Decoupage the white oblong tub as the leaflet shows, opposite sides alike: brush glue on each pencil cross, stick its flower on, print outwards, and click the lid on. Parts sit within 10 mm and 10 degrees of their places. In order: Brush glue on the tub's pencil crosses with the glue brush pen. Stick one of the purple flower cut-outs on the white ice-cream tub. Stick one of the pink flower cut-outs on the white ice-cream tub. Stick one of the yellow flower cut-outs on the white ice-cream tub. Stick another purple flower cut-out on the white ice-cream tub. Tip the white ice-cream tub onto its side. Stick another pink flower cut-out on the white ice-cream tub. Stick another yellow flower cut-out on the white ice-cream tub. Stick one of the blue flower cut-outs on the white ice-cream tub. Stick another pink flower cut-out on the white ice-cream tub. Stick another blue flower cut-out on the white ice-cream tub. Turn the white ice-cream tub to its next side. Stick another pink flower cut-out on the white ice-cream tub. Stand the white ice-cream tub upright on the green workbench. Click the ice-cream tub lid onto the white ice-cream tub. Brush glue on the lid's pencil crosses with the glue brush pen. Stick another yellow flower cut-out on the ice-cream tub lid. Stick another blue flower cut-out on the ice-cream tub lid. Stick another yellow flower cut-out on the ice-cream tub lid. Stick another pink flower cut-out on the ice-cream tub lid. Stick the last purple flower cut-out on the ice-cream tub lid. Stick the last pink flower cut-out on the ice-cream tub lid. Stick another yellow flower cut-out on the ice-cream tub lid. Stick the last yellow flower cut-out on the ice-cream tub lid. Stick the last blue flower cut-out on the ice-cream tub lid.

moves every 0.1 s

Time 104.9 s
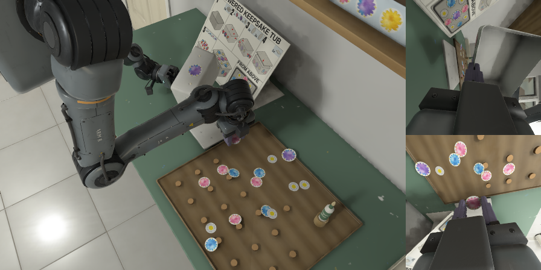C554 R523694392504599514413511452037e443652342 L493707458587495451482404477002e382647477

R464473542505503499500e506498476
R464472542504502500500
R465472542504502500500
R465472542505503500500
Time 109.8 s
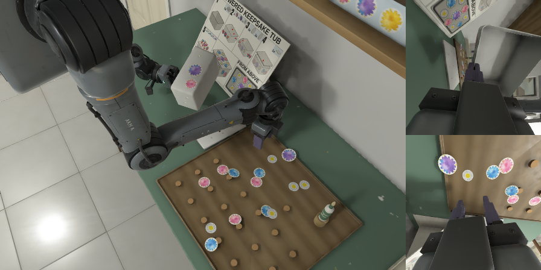C554 R549710398502600506437506422045e467654355 L493707458587495451482404477002e382647477

R535527485494493502500
R522525491497496501500
R509516496
hold
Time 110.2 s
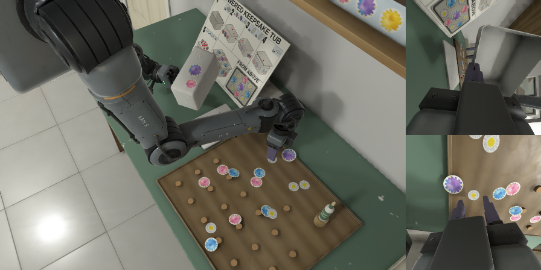C554 R560720393500600500443500418045e478652357 L493707458587495451482404477002e382647477

R500500501
hold
R499501501500500500497
R490510502499500500500
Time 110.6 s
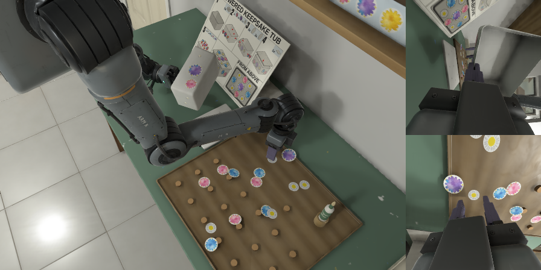C554 R560721393500600500442500418045e478652357 L493707458587495451482404477002e382647477

R484518503498501500500
R495517501499500500500
R512512498501499499500
R514511497
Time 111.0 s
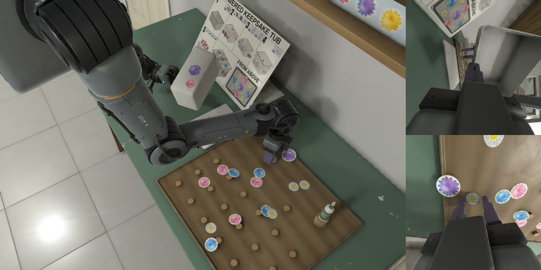C554 R559727393500600499443500418042e478652358 L493707458587495451482404477002e382647477

R505513498
R499509500
hold
hold
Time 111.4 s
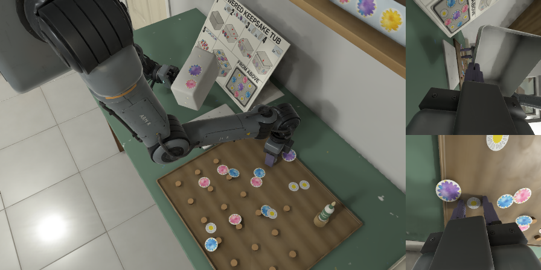C554 R560730393500600500443500418042e480652358 L493707458587495451482404477002e382647477

hold
R500502501500500500486
hold
hold
R499502500500500500500
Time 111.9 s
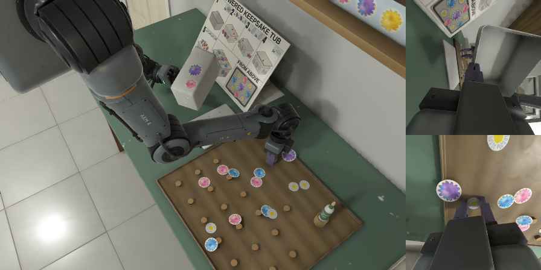C554 R561730393500600500443500418032e480652359 L493707458587495451482404477002e382647477

hold
hold
hold
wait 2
R499493500
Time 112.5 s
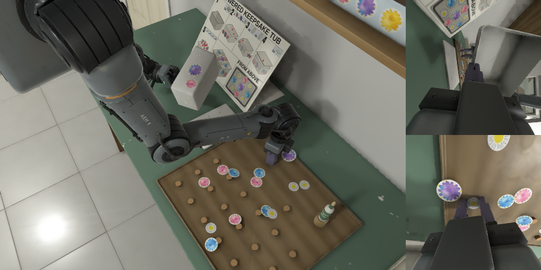C554 R561730393500600500443500418031e480652359 L493707458587495451482404477002e382647477

R497481501
R490470504502502500500
R482463508504505499500
R470461512505507499500
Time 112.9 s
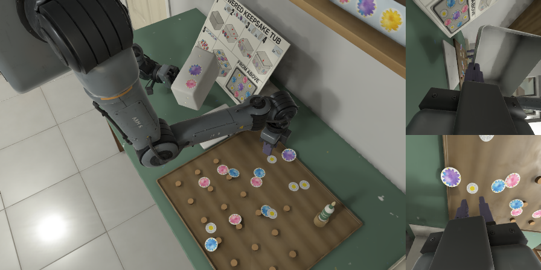C554 R556718395501600503440503420028e473653357 L493707458587495451482404477002e382647477

R461460517507509499500
R458459519508510498500
R458459521508510498500e463500492
R460460525508510499500e470499491
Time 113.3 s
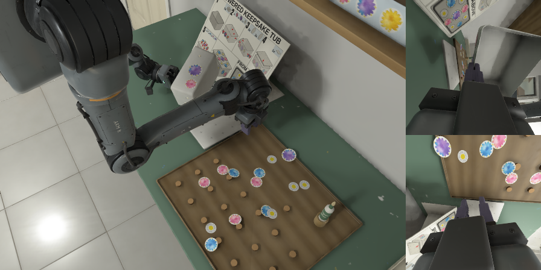C554 R536698404506599515428515432028e456654353 L493707458587495451482404477002e382647477

R462462529507510499500e480498487
R463463534506510500500e495499484
R465465537505509501500e510501486
R467468540503508502500e522502492
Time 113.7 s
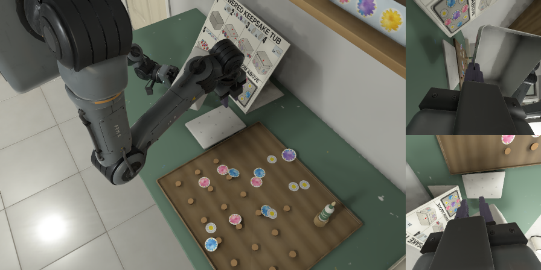C554 R520682420509597522419520445028e454654346 L493707458587495451482404477002e382647477

R468469544503507502500
R470470547503507502500
R472471548503507503500
R473472548503507503500
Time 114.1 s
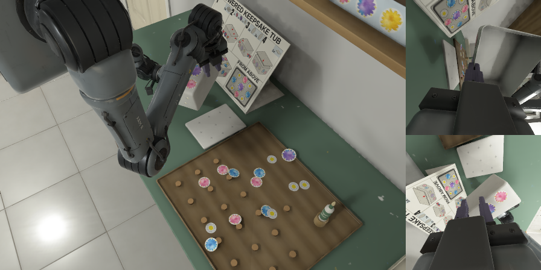C554 R507669440509596525413520455028e467654351 L493707458587495451482404477002e382647477

R473475546502507502500
R478484539502506502500
R485493530502504502500
R492499517501502501500
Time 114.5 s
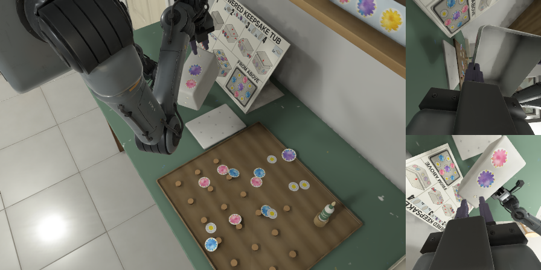C554 R499663456509596526409519462028e475652363 L493707458587495451482404477002e382647477

R497500505
hold
hold
R510498491498490495514
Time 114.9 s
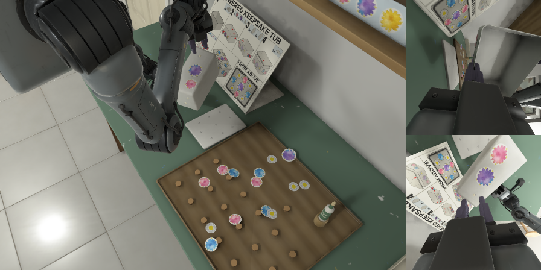C554 R499663456509596526410520460028e475652364 L493707458587495451482404477002e382647477

R521498482497481489500
R532511476496478487500
R539526474496477487500
R541533472496479488500
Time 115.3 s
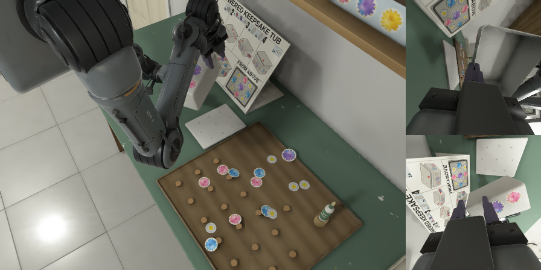C554 R512668446518595525431531435042e475653355 L493707458587495451482404477002e382647477

R540534470496481489500
R538533467495483493500
R536533465494486498500
R533534464493489502500
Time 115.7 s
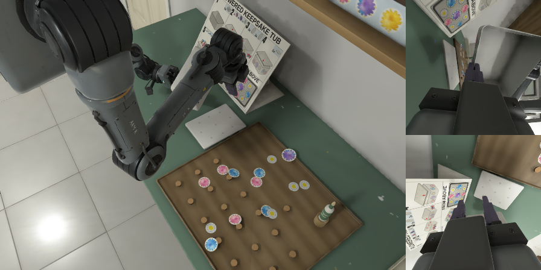C554 R531685430520595523456529415042e465654349 L493707458587495451482404477002e382647477

R532534463492491504500
R532533461491491505500
R532532460492492505500
R531532461492492505500
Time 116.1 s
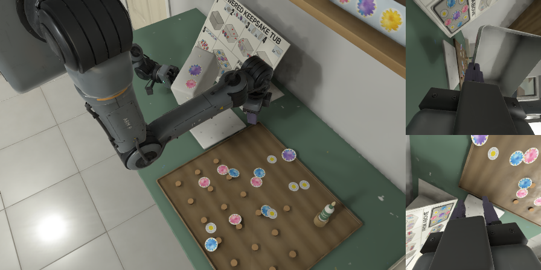C554 R545700412510599513466515407042e463654356 L493707458587495451482404477002e382647477

R530532461492492505500
R530532461492492505500
R528532463492493505500
R521530472494495503500
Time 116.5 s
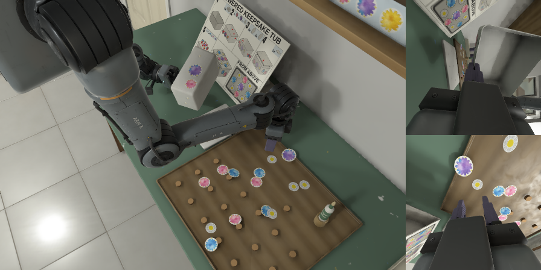C554 R558714396501600502477502403042e474653356 L493707458587495451482404477002e382647477

R513527483497497501500
R505516492
R501505498500500500500
hold
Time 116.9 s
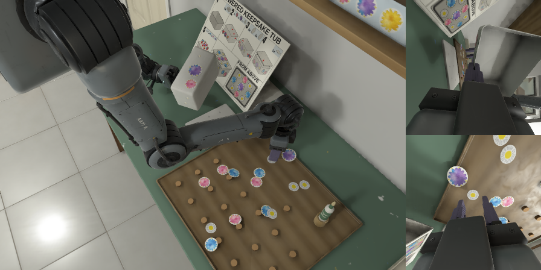C554 R560720392500600500479500402042e478652355 L493707458587495451482404477002e382647477

hold
R498504512502500499500
R496510519503499498500
R499515505500500499500
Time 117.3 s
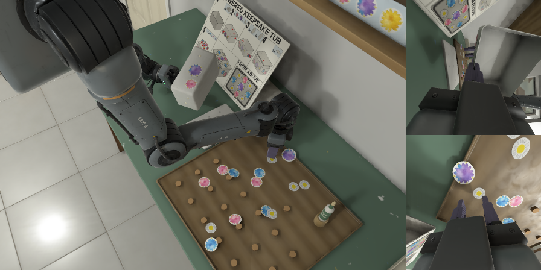C554 R559723397501600502479503402042e478652356 L493707458587495451482404477002e382647477

R504519486497501501500
R505518486
R502515495e507499496
R499509500
